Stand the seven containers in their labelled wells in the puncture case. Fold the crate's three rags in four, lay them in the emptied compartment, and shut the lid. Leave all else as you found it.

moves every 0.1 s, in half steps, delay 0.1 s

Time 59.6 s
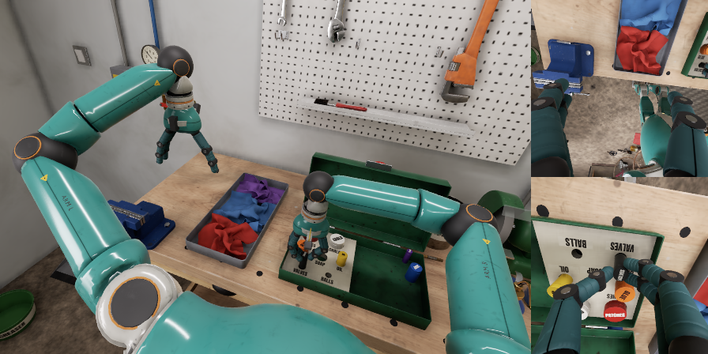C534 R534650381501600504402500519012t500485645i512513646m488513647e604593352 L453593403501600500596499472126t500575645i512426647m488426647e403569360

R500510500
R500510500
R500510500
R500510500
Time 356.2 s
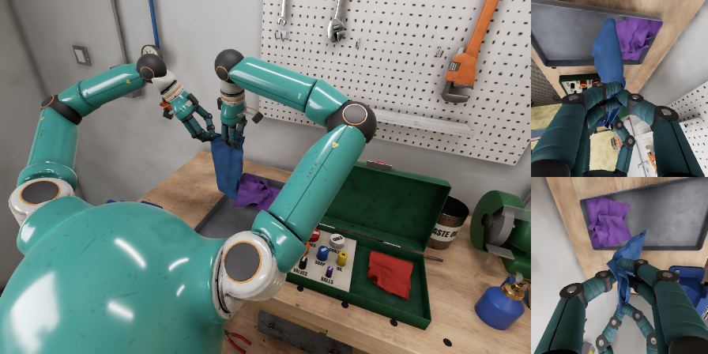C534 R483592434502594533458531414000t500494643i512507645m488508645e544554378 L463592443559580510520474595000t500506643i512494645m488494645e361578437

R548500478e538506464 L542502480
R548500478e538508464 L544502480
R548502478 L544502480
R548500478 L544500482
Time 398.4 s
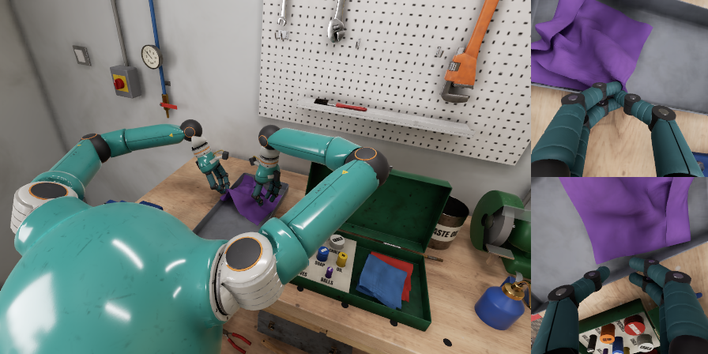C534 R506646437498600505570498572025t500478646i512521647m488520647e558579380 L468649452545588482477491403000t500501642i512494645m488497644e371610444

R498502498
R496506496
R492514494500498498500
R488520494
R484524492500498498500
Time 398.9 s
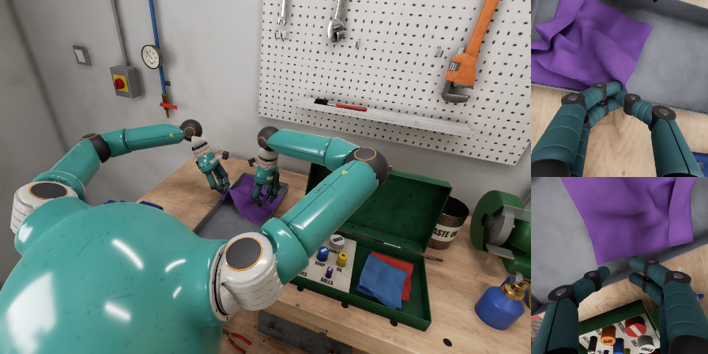C534 R505647437499600505569497572025t500478646i512521647m488520647e557579380 L468649452545588482477491403000t500501642i512494645m488497644e371610444

R482526490500496496500
R482528490500496496500
R484530490500496496500e488504514
R486526490500496496500e488500512
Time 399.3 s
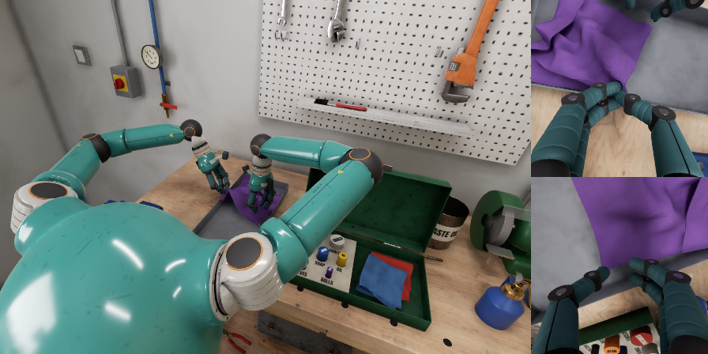C534 R501653435501600505567495574025t500478646i512521647m488520647e556581383 L468649452545588482477491403000t500501642i512494645m488497644e371610444

R486520492500496498500
R490514494
R496510498
R498504500
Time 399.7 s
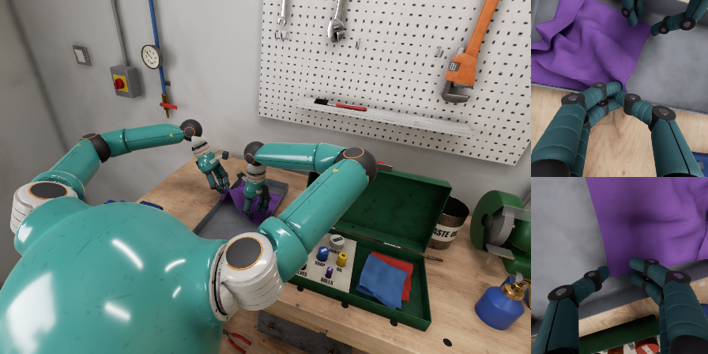C534 R498658433503600505565494576025t500478646i512521647m488520647e554582385 L468649452545588482477491403000t500501642i512494645m488497644e371610444

hold
hold
hold
R500502500
R500504500500500498500
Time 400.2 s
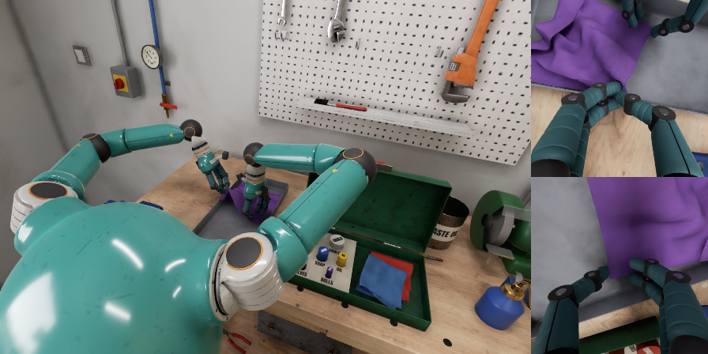C534 R498659433503600505565494576025t500478646i512521647m488520647e554582385 L468649452545588482477491403000t500501642i512494645m488497644e371610444

R500506500
R500506500
R500508500
R500508500
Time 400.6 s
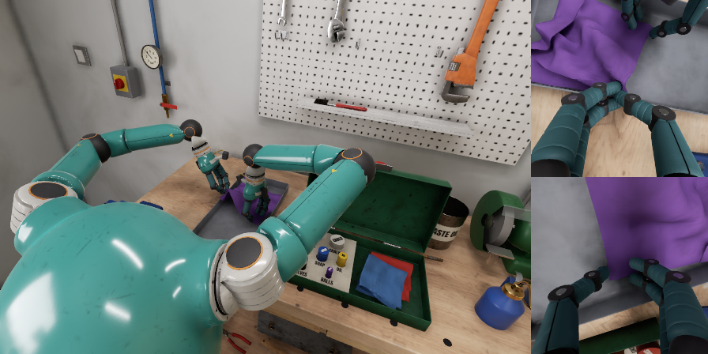C534 R498660433504600505565494575025t500478646i512521647m488520647e554583386 L468649452545588482477491403000t500501642i512494645m488497644e371610444

R500508500
R500508500
R500508500
R500508500
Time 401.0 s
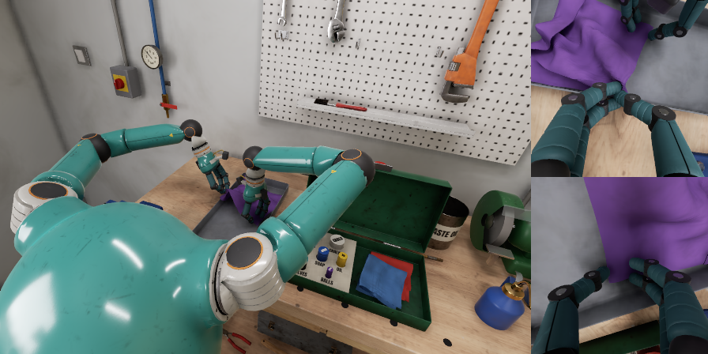C534 R498662433504600505565494576025t500478646i512521647m488520647e554584386 L468649452545588482477491403000t500501642i512494645m488497644e371610444

R500506500
R500500500
Rt500499500
hold
hold
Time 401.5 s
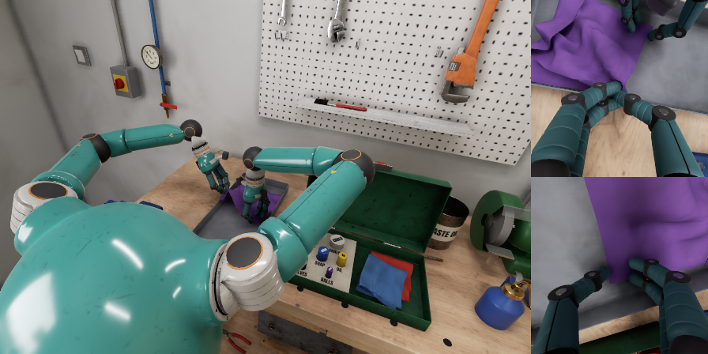C534 R498662433504600504565494576025t500478645i512521647m488520647e554584386 L468649452545588482477491403000t500501642i512494645m488497644e371610444

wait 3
R500504500
R500506500
R500508500
R502508502t500502499i500497499m500497499
Rt500508498i500493498m500493498
Rt500514495i500488496m500488496
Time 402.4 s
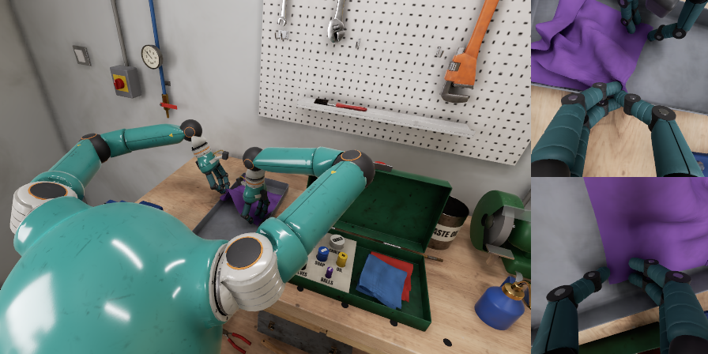C534 R498662433504600504565494576023t500479644i512519646m488519646e554584386 L468649452545588482477491403000t500501642i512494645m488497644e371610444

Rt500515495i500488496m500488496
Rt500513495i500489496m500489496
R500502500t500506499i500494499m500494499
R500504500t500500502i500498501m500498501
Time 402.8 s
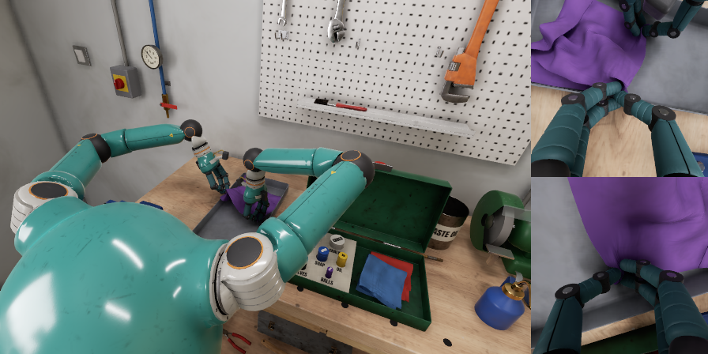C534 R498663433504600505565494576000t500494640i512509643m488507643e554585386 L468649452545588482477491403000t500501642i512494645m488497644e371610444

R500506500t500498502i500500501m500501501
R502508500t500497502i500501501m500501501
Rt500497502i500502502m500502502
Rt500496502m500503502
R502506500t500494503i500504503m500505503
R502506502t500494503i500505502m500506502
Rt500494503i500505502m500506502
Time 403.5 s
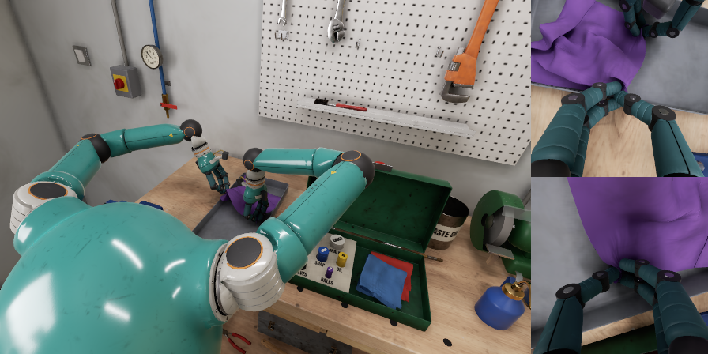C534 R498663433504600505565494576000t500491642i512508644m488508644e554584386 L468649452545588482477491403000t500501642i512494645m488497644e371610444

Rt500498501i500502501m500502501
R502508500t500504499i500496499m500495499
R502506502t500511496i500490497m500490497
Rt500514493i500488495m500488495
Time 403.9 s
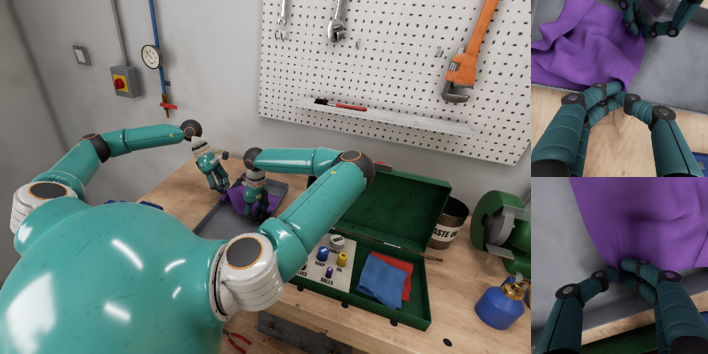C534 R499663433504600505565494575003t500490643i512510645m488510645e554584386 L468649452545588482477491403000t500501642i512494645m488497644e371610444

Rt500513493i500489495m500489495
R500506500i500489496m500490496
Rt500513494
Ri500489496m500490496
R502508500
Rt500514493m500489496
R502506500i500489495
hold
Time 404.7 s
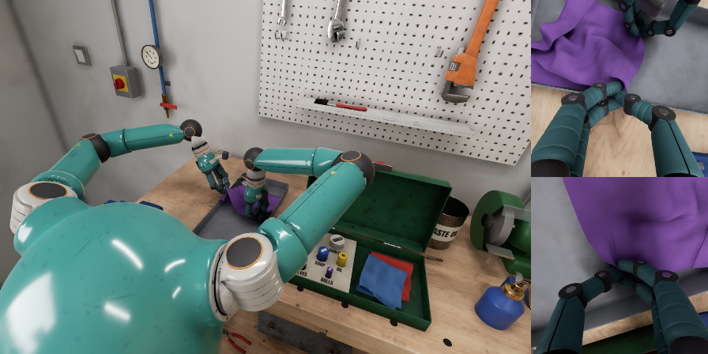C534 R499663434504600505565494575000t500494643i512506644m488505644e554585386 L468649452545588482477491403000t500501642i512494645m488497644e371610444

Ri500488495m500489495
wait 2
R502504500 L502500500
R502502500 L502500498500500502500
R502496500 L504502494502500504500
R500490500 L506502492504500506500
R500482500t500515492 L508500488504500508500
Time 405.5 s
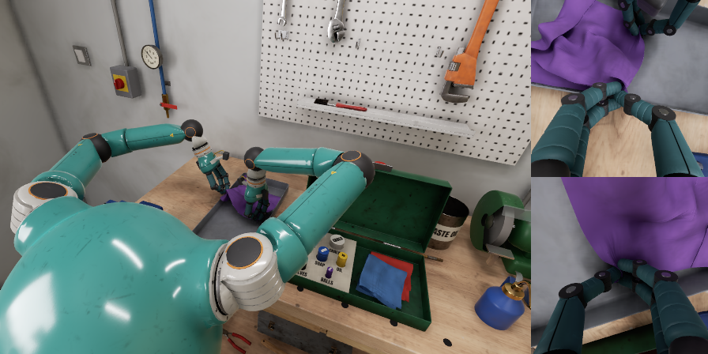C534 R499662434504600504565494575000t500494643i512506645m488505644e554585386 L468649451543588482477492403000t500501642i512494645m488497644e372610444

R502476498 L510502484504500510500
R504476496502498504500 L512506482504500512500
R508478496506496506500 L510506480504500514500
R514480494510494506500 L508508476504500514500
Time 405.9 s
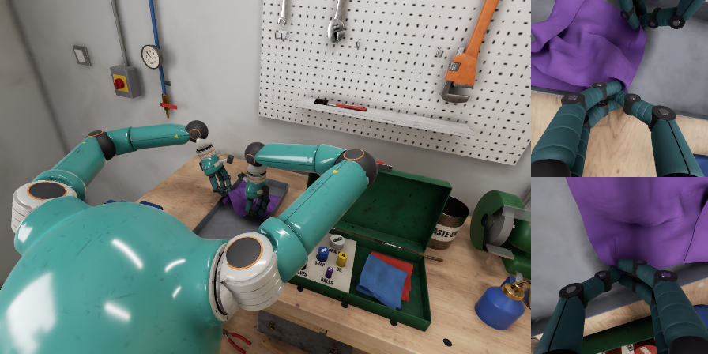C534 R499658433503600505565494576000t500494643i512506645m488505644e555583384 L470650448537592485478493403000t500501642i512494645m488497644e376608445

R518482490510492508500 L508510476506500512500
R518484490510492508500 L506508476506500512500
R518484490512492508500 L506508476504500512500
R518486490512492508500 L506510476504502512500
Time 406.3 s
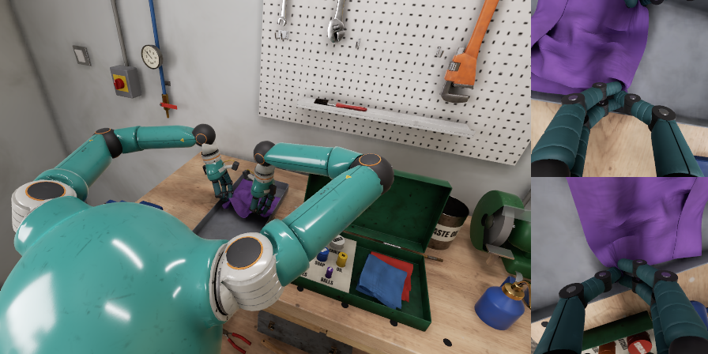C534 R503654432497599513561492579000t500494643i512506645m488505644e561581377 L471652443527596489479495402000t500501642i512495645m488497644e382606445

R518488490510492508500 L504510476504502512500
R516492490508494508500 L502510476504500512500
R514496490508496506500 L502512476504502510500
R514498490508496504500 L500512478504504508500
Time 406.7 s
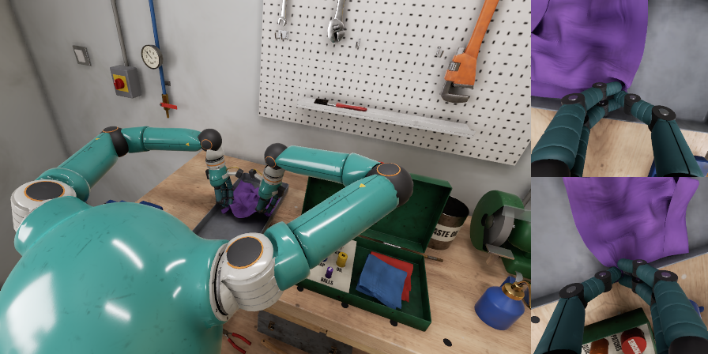C534 R506651430490597521557489581000t500494643i512506645m488505644e567582368 L472654438518598492479496402000t500501642i512495645m488497644e387604446

R514498490508496504500 L500512478504504510500
R514498490508496504500 L500512478506502510500
R514500490508496504500 L502514478506502510500
R512500492506496504500 L506516484504502510500
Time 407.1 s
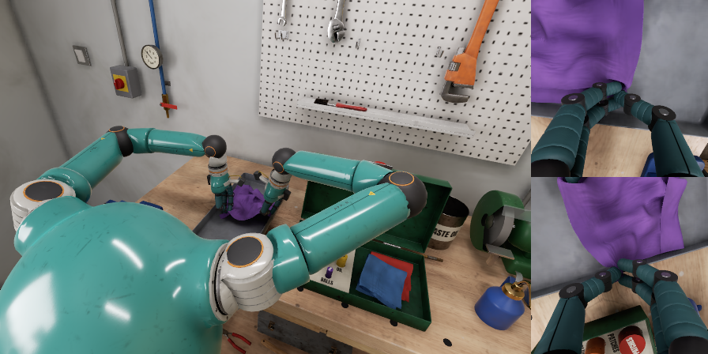C534 R510650428486595526555485582000t500494643i512506645m488505644e571582360 L472657433511599495477498403000t500501642i512495645m488497644e392604445

R510500492504498504500 L510518492502504510500
R506500496 L510518498502504506500
R504500498 L508514500502502504500
R502500498 L506510502
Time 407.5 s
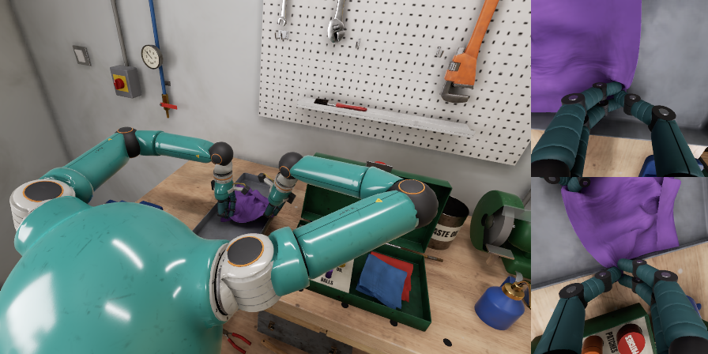C534 R512650426483594530554484583000t500494643i512506645m488505644e573583356 L474660431504600498474499403000t500501642i512495645m488497644e398604445

R502500498 L504506502502500502500
R502500498500500502500
hold
hold
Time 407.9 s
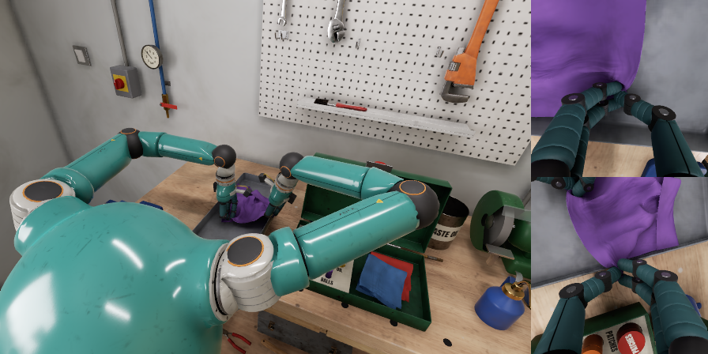C534 R512650426483594530554484583000t500494643i512506645m488505644e573583355 L475662431503600499474500403000t500501642i512495645m488497644e400604445

hold
L500498500t500490494i500510495m500509496
L500496500t500498499i500503499m500502499
L500492500t500514503i500490501m500488502
L500488500t500512504i500493502m500491502
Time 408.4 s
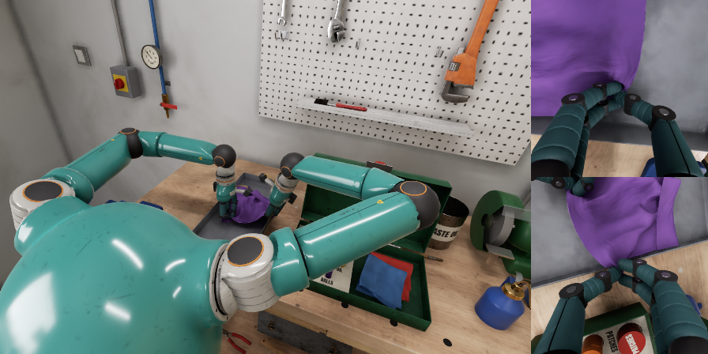C534 R512650426483594530554484583000t500494643i512506645m488505644e573583354 L474661431503600499474500403000t500502642i512495645m488497644e400604445

L500484498506500500500t500520503i500484502m500484502
L500482498514500500500t500512501i500489501
L500486498
L500490500504500500500i500497500
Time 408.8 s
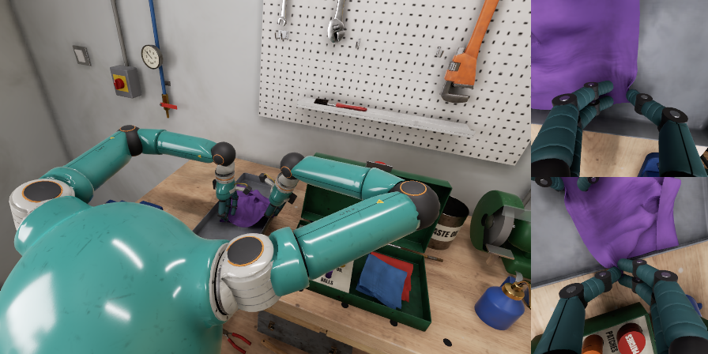C534 R512650426483594530554484583000t500494643i512506645m488505644e573583355 L474658431503600504474505404021t500520645i512482647m488482646e400602444

hold
hold
hold
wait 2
L498502498
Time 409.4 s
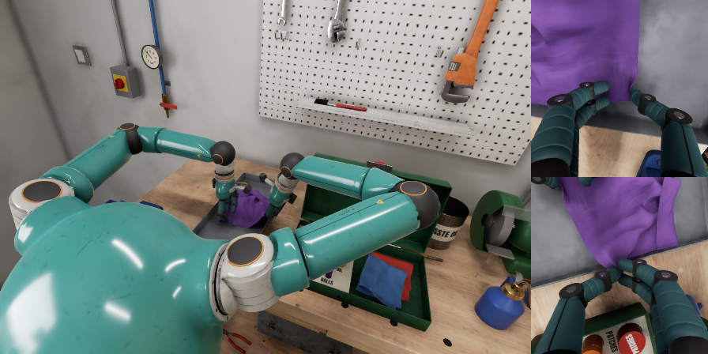C534 R512650426483594530554484583000t500494643i512506645m488505644e573583355 L474657431503600506474506404026t500522645i512479646m488479647e400600444

L496502496
L496504496
L494506496
L494506494
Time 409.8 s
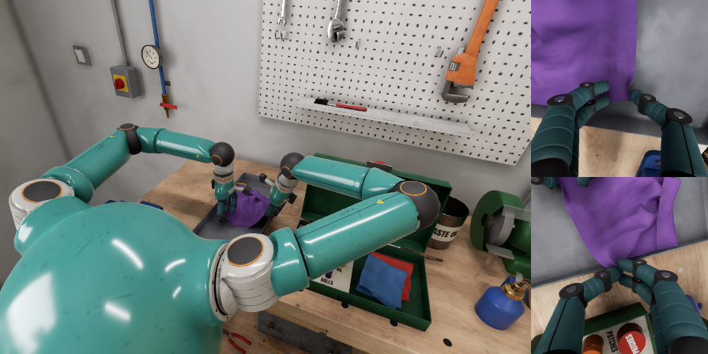C534 R512650426483594530554484583000t500494643i512506645m488505644e573583355 L474658430503600506474506404026t500522645i512479646m488479647e400601444

L494504494
L494504496
L494506496
L496508496
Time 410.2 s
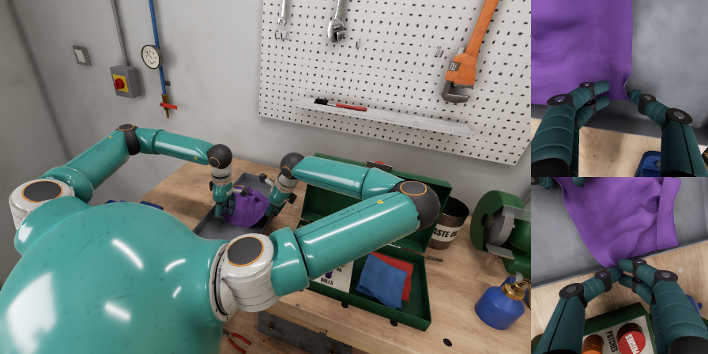C534 R512650426483594530554484583000t500494643i512506645m488505644e573583354 L472659429503600506474506404026t500522645i512479646m488479647e399601445

L498508498
L498510498
L500510498
L500510500
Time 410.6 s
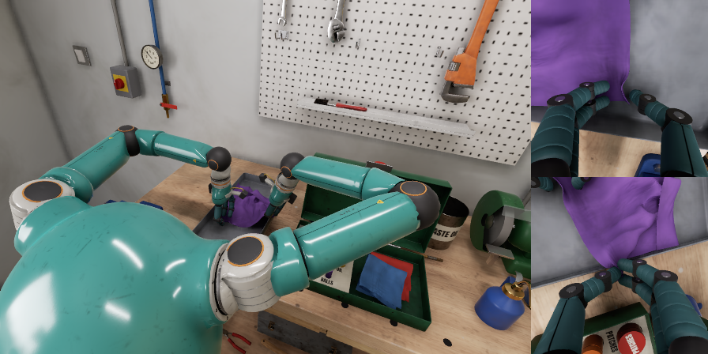C534 R512650426483594530554484583000t500494643i512506645m488505644e573583354 L472661429503600506474506404026t500522645i512479646m488479647e398602445

L500510500
L500510500
L500500500
Lt500501501
Lt500501501
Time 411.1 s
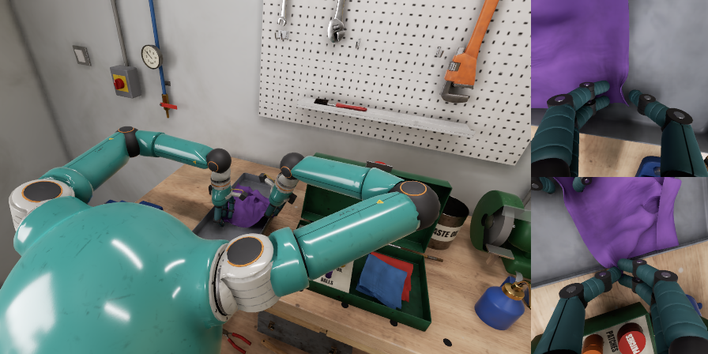C534 R512650426483594530554484583000t500494643i512506645m488505644e573583355 L472661428503600506474506404025t500521645i512479646m488479647e398603445

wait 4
Lt500501501
L500502502t500499501i500501500m500502500
L500504502t500497499i500503499m500503499
Lt500490497i500508498m500508498
Lt500484494i500512496m500512496
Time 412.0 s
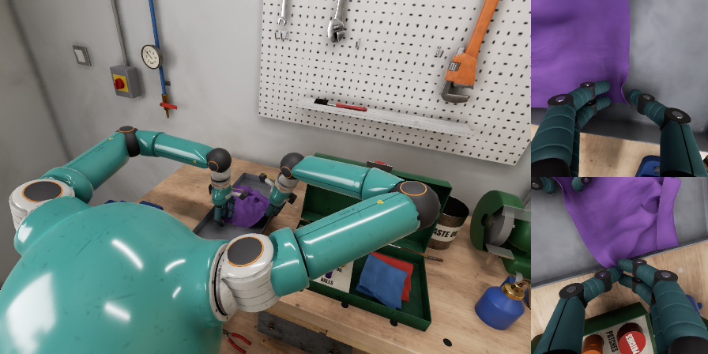C534 R512650426483594530554484583000t500494643i512506645m488505644e573583354 L472661429503600506474506404022t500520645i512480646m488481646e398603445

Lt500481492i500515495m500515495
Lt500486494
L500502500t500509505i500494504m500494504
Lt500508505i500495503m500495503
